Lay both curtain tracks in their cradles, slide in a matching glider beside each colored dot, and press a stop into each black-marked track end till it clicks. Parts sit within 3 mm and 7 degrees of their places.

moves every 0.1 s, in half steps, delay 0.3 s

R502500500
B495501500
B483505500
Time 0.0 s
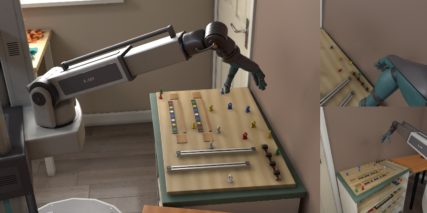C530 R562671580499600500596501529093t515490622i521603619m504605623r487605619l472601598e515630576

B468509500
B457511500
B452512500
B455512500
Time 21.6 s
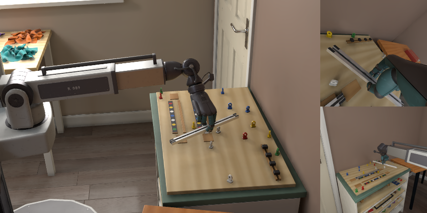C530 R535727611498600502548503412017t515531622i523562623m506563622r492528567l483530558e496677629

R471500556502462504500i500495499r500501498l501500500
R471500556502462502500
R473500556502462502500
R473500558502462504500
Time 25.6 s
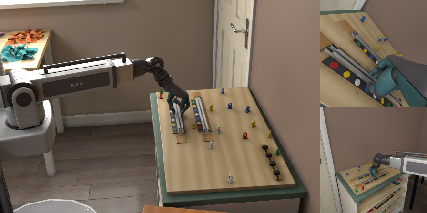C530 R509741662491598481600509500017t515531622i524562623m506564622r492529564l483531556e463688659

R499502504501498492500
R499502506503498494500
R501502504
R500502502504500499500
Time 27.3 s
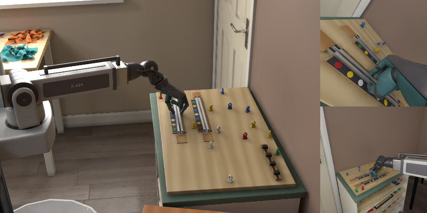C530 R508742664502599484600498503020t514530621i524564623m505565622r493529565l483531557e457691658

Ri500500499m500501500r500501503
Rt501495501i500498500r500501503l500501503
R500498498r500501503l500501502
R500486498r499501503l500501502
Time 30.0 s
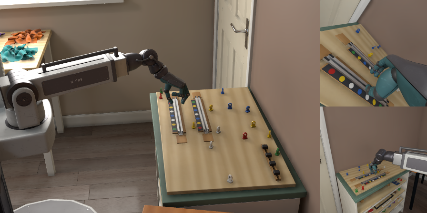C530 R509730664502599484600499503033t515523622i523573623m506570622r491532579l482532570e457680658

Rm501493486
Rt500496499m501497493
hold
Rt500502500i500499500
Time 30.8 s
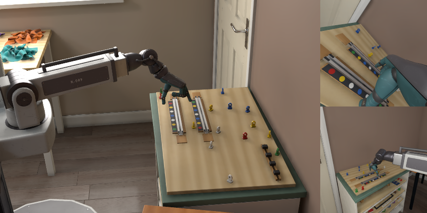C530 R509730664502599484600499503064t515491622i516603619m506536587r491532579l482532570e457680658

R520502514502504502500t500510491i500490494
R522502517502504502500t500511487i500489488
R529500521502504502500t500509488i501490485
R533498524502504502500t501509492i501490490
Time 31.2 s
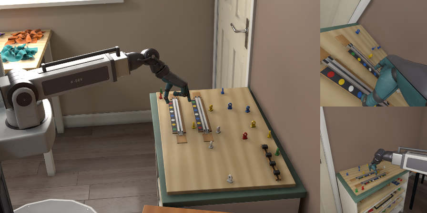C530 R511730665502599484600498502047t515502622i515593621m506536587r491532579l482532570e459680659

R538498529504504501500t501509495i501490495
R542500531504506501500t501510496i501490498
R544500533504508501500t501511498i501491499
R544500533504506501500t501511499
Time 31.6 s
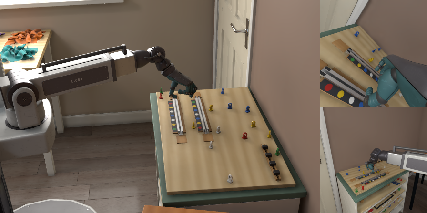C530 R516730670500599486600500499027t516515608i516579607m506536587r491532579l482532570e466680664

R544500533504506501500i501495500
R542502533504506501500t500505500i500495500
R542504533504506501500t500497499i501496499m500500499r500500499l501500500
R542506533504508501500t501508495i503485492m500499497r500499496l501500498
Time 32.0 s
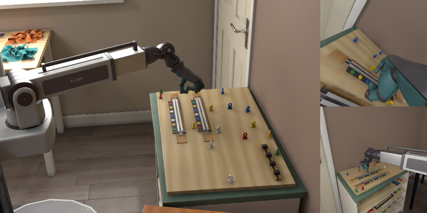C530 R526730678498599489600502494009t517528604i518568605m506536587r491532579l482532570e476679671

R542506533504506501500t500498500i500499500m500500501r500500499l500501500
R544508533504506499500t500500501m500500501l500501501
R544510531504506499500t500498502
R542512531506506501500
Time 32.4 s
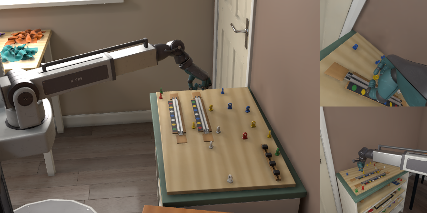C530 R535731685496600492599503489000t518533603i519559603m506536586r491531578l482532570e487679678

R540512531506508501500i500501500
R542512531504508501500
R542512531504506501500
R540512531504506499500
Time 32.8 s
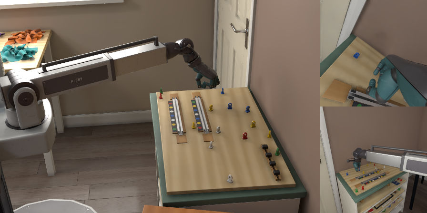C530 R545733693494600495599505484001t518533604i518562605m506536587r491532578l482532570e497681685

R536512530504506499500
R532510526504504501500
R529508521504504501500
R524508517
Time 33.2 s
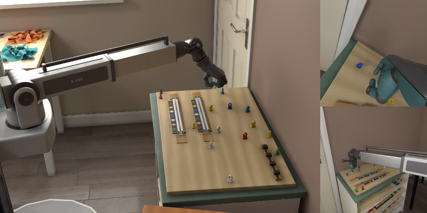C530 R554736700493600498598506479001t518533604i518562605m506536587r491532578l482532570e507683692

R520506514502502500500
R515504510502502500500
R509502505502502500500
R506502503
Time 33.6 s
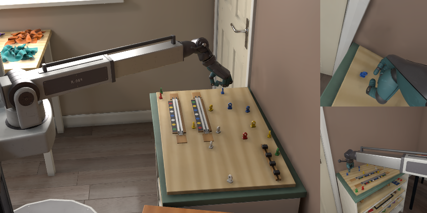C530 R560738706492600501597508476001t518533604i518562605m506536587r491532578l482532570e514685697

hold
hold
hold
hold
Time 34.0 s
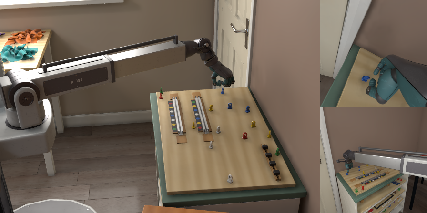C530 R562739708493600502597508475001t518533604i518562605m506536587r491532578l482532570e516685698

hold
R500498498
hold
hold
R500500498
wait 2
R502504500500494500500
R502510502500486500500
R502518504500480500500
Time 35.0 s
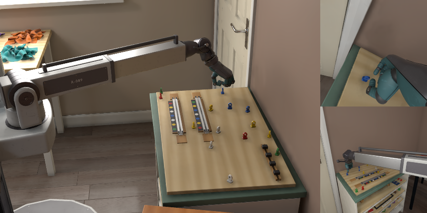C530 R562739708493600502597508475001t518533604i518562605m506536587r491532578l482532570e516685698

R503524506500478498500t499502500i500498500
R502526504500484498500t500505500i501495499
R502524500
R502514498i501495499
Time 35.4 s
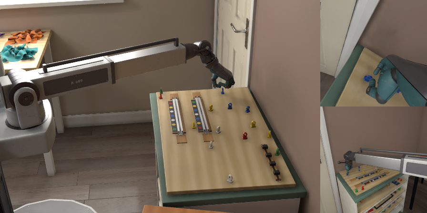C530 R562742708493600501599508486001t518533604i518562605m506536587r491532578l482532570e516687697

Rt500502500i501495499
R500500500i500495499
Ri500499500
Rt501508494i502492494m500499498r500499497l501500499
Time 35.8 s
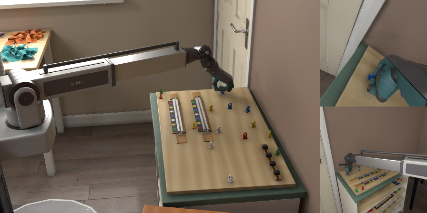C530 R563746709493600500599507491000t518538604i520556604m506536587r491532578l482532570e516692696

Rt502515489i503487489m500498496r500499496l501499496
Rt503516487i504485487m500498496l502499496
Rt502513491i503486490m500498496r500499496l502499496
R502496498t501515491m500498496r500499496l501500496
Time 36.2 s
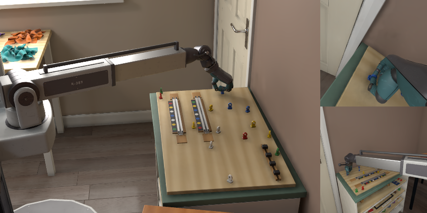C530 R563746709493600501599507491000t518540603i520554603m507536586r491531577l482532569e516692696

R502486498i503487490m500499496r500499496l501499496
R498474498m500499496r500499496l501499496
R488462498t502515490m500499496r500499496l501500496
R473454495500498502500m500499496r500499496l500500497
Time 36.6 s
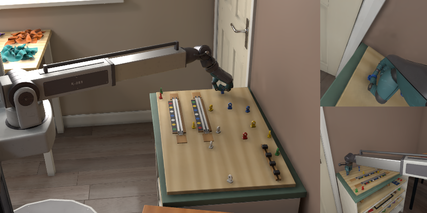C530 R563745709493600501599507491000t518540603i520553603m507533580r491530573l483531563e516692696

R444458491m500499496r500499496l500500498
R414468487500498500500m500499496r500500496l500500498
R393480485500496500500t502516489i504485488m500500497r500500496
R385490484500496500500t502519486i504483485m500500497r500500496
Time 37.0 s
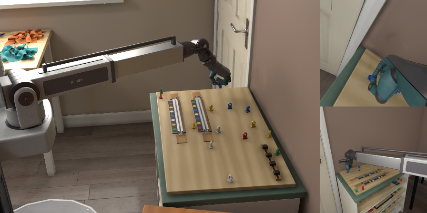C530 R558737708493600501599507492000t518540603i520553603m507532575r491529568l484531558e513685695

R383498485500496502500t503522483i505481482m500501498
R383504485500494502500t504524479i506479478m500501498
R385512486t504527476i506477475
R396520487500496502500t505529473i507476472
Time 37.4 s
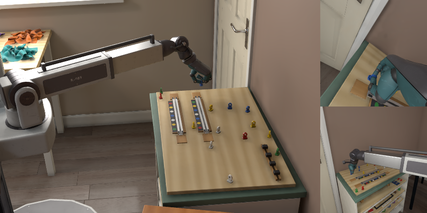C530 R534733705494600501600506494000t518540603i520553603m507532571r492529565l483531556e491681691

R422530490
R453536492
R479536497t505527474i507476473
R496530499t504524479i506478478m500499499r500500497l500500499
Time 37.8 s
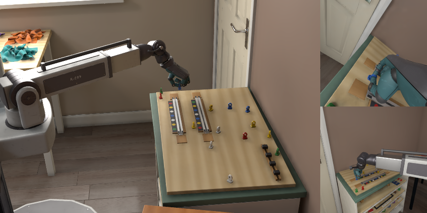C530 R510736703493600501600507498000t518540604i520554603m507533570r492528565l483531556e467683686

R502516500t503520483i505480482m500499498r500500496l500500498
R502506498t502516487i504484486
Rt502514489i504486488r500500498
Rm500500501l501500502
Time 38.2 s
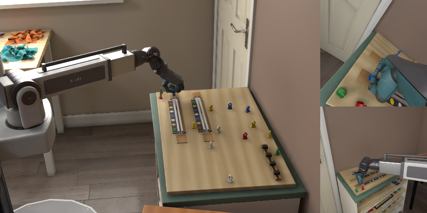C530 R506743702493600501600507498000t518541604i520554603m507532569r492528564l483531555e461689685

hold
hold
Rt502514490m500501501r500501500l500500502
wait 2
R502504498502498502500
R503510494502496502500
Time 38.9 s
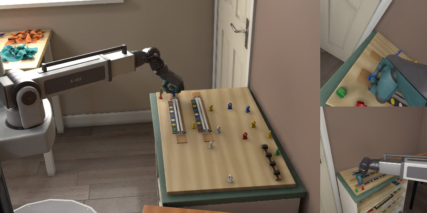C530 R506743702493600501600507498000t518540604i520554603m507532569r492529563l483531555e461689685

R504508485
R505504477502498500500
R504502469
R504502465
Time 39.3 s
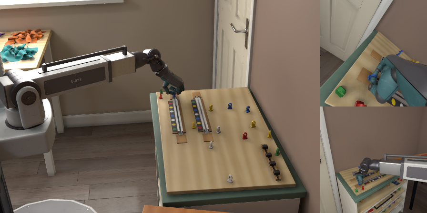C530 R506744701492600501600508500000t518540604i520554603m507533570r492529563l483531555e462690683

R502500469
R503500477
R502500488
hold
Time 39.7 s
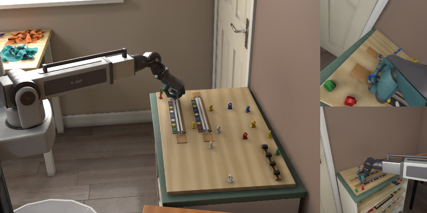C530 R507745695492600502600508501000t518540604i520554603m507533570r492529563l483531555e462691678

hold
hold
R502500488
R503500473
R504500451500502502500
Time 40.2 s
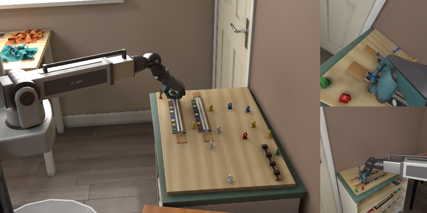C530 R507745693492600502600508500000t518540604i520554603m507533570r492529563l483531555e461691675

R505500431
R507500416500502500500
R509500410t502516488i504485487l501500502
R507500414500502500500t503519485i505482484
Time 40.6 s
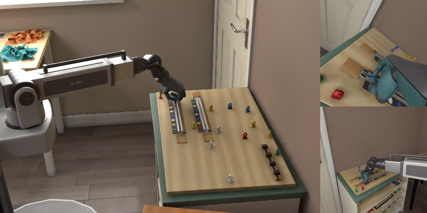C530 R507745687492600502600508500000t518540604i520554603m507533570r492529563l483531555e462691670

R506502423t503521482i505480481
R505502445t504524479i506478478
R504500467t505526476i507477475
R502500486t505528473i507475472
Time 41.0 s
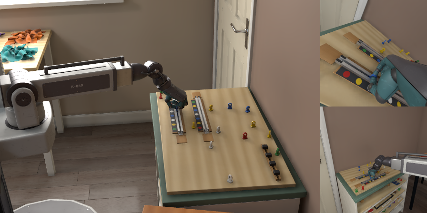C530 R508745668492600503600508499000t518540604i520554603m507533570r492529564l483531556e461691655

Rt504526477i506477476l501500500
Rt503522481i505479480m500499498r500499497l500500498
Rt502519485i504482484
Rt502515489i504486488
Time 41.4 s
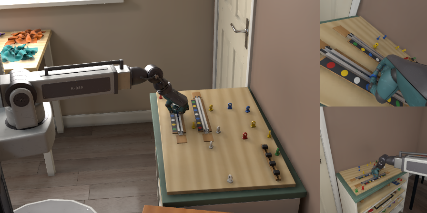C530 R509745660492600503600508499000t518540604i520554603m507533570r492529564l483531556e461691648

Rt502514490i503486489r499500500l501500501
R502502500m500501501l501500502
hold
hold
Rt501507495i502492495
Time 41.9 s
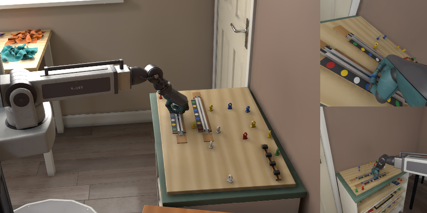C530 R509745660492600503600508498000t518540604i520554603m507532568r492528562l483531554e461691648

Rt499500500i499500500m500499499l500500499
Rt500499500i500501500
R502502500
Rt500499500i500501500
Rt500499500i500502500
Rt500495500i499506501m500500501r500500501l501500501
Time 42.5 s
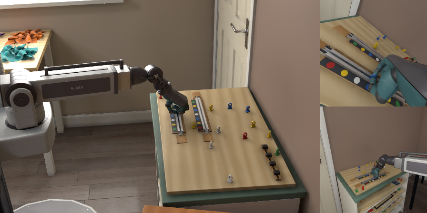C530 R509745660492600503600508498000t517539604i519554603m507532568r492528563l482531554e461691648

Rt500492500i499508502m500499506r500500503l500500508
Rt500494500i499506501m499503513r500501509l500501511
Rt500498500m499503512r500501507l500501511
R502494500t500502500m500505508l500501505
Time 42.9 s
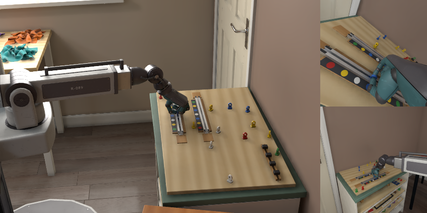C530 R509745660492600503600508498000t518535604i519559604m507531569r492528563l483531555e462691648

R502484500t500502500m500503506r499502505l500501502
R501474496i500499500m500501503r499502505l500501502
R505466489m500501503
R513466472500496500500m500501502r500501503l500501505
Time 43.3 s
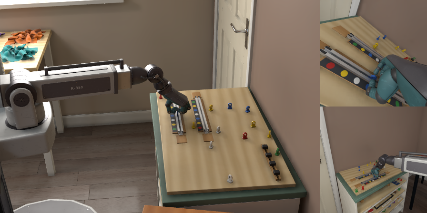C530 R509744660492600503600508498002t517532604i518563605m507535582r492529572l482531565e462690648

R521472447500492500500m500501502
R531480424500488500500
R538488406498486500500
R541494398498484500500
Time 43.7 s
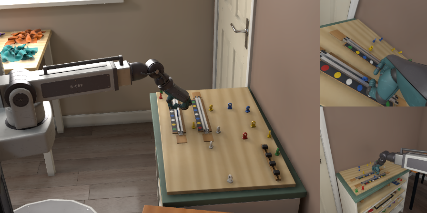C530 R511737656492600503600508500001t518533604i518562605m507536586r491531578l482532569e463685645

R541498396498484500500
R541500394498484498500
R541500396500484498500
R543500396498484500500
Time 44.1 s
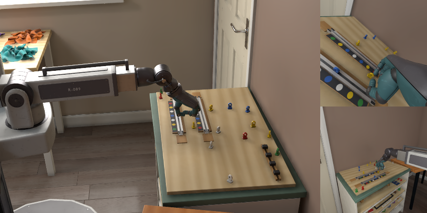C530 R519734635491600501599509512001t517533604i518562605m507536586r491532578l482532570e470682628

R543500396498484500500
R541502396498484498500
R541502396498484498500
R541500398498484500500
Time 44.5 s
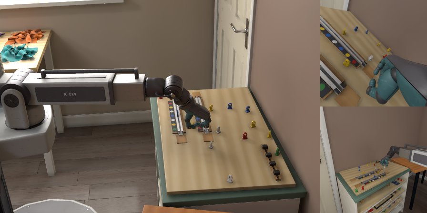C530 R528734611492600500597508524001t517533604i518562605m507536586r491532579l482532570e480682607

R541500396498484500500
R541500396500484500500
R541504398500484500500
R541508398498486498500
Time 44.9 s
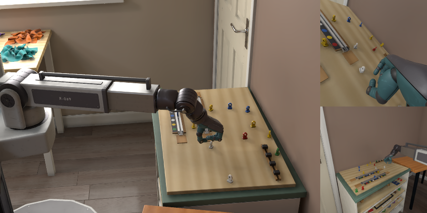C530 R537735588492600498593508536001t517533604i518562605m507536586r491532579l482532570e491682585

R539510398498486498500
R537512407498486500500
R532512419498488500500
R525510440498490500500
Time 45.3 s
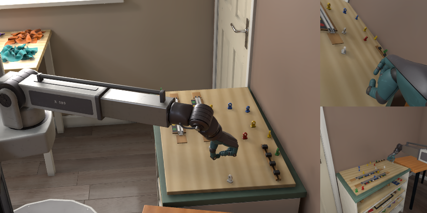C530 R546736565493600497588507547001t517533604i518562605m507536586r491532579l482532570e502683563

R515508462500494500500
R508504481500498498500
R503502494
R502500500
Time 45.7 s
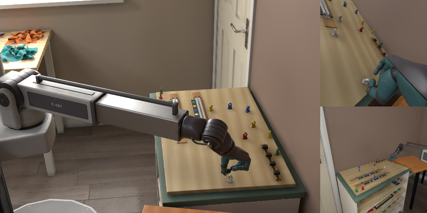C530 R552738549493600496583508555001t517533604i518562605m507536586r491532579l482532570e512685545

hold
hold
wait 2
R501500504
hold
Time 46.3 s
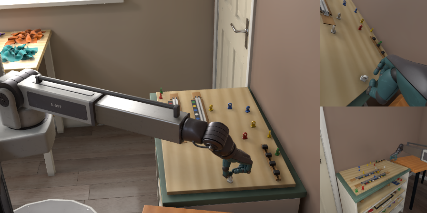C530 R553739547494600496583507555001t517533604i518562605m507536586r491532579l482532570e513685542

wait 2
R497504504500496502500
R493510509500494502500
R493520511500494500500
R491528509500494500500t500501500i500498499
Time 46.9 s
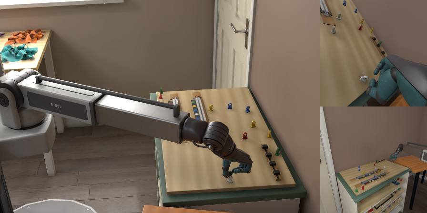C530 R553739547494600496583507555001t517533604i518562605m507536586r491532579l482532570e512685543

R495526507t500505500i501495499
R498518502
R500510502i501496499
Rt500502500i500496499
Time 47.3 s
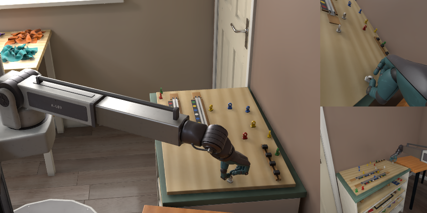C530 R551743549494600496580508559001t517533604i518562604m507536586r491532579l482532570e512689543

Ri500496499
Rt500502500i500496499
Rt501504497i501495497r500500499l501500500
Rt502514490i503488491m500498496r500499496l501499497
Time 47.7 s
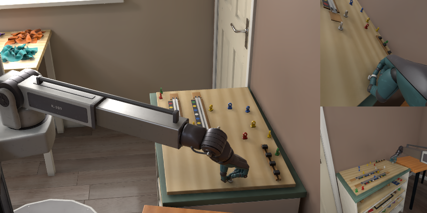C530 R550746550494600496580508559000t517538604i519556603m507536587r491532579l482532570e512691544

Rt504521483i505482484l502499496
Rt503520484m500498496r500499496
R502498500t502519487i504484487m500498496r500499496l502500496
R502488500t502515490i503487490m500498496r500499496l501499496
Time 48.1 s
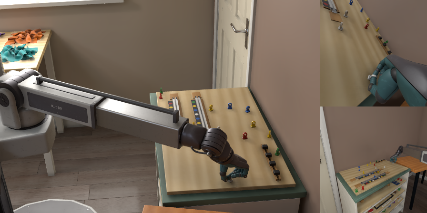C530 R550745550494600496580508559000t518540603i520554602m507536586r491531578l482532569e512691544

R500474502m500499496r500499496l501499496
R495460511500502500500t502514490m500499496r500499496l501499496
R489452522500504500500m500499496r500499496l501500496
R474456546498512500500m500499496r500499496
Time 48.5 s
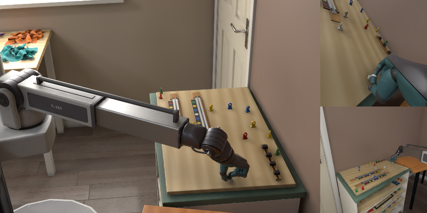C530 R551744550494600496580508559000t518540604i520554603m507533580r491530573l483531564e512690544

R458466570500520500500m500499496r500499496l500500498
R451476587500524500500t502516488i503485488m500500496r500500496
R445488594500526500500t502519485i504483485r500500496l500501499
R444496598500526500500t503522482i505480482m500500497
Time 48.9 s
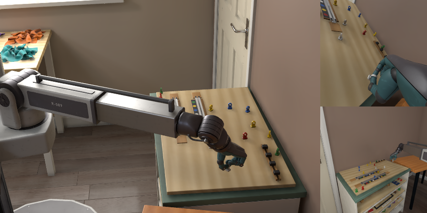C530 R547735555493600496583508555000t518540603i520554603m507532575r492529569l484530559e507682550

R444500598502526502500t504524479i506479479m500500498r500500497
R444502596502526502500t504526476i506477476
R444502596500528500500t505528472i507475472
R444502598500528500500
